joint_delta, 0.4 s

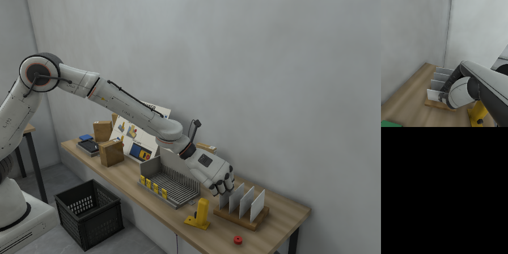R joints 46 32 97 -72 22 118, 560 -572 92, 46 -12 -88, -21 -98 2, 0, tips 21 55 176, 24 74 178, 9 62 96, -14 58 85, -30 58 77. Torso joints 524. Base. Camera -225 -934 643, 79 51 -35, 54 -84 -3

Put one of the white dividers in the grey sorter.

R495453524548517445500t501511496i502488496m500501493r500501496l500501496
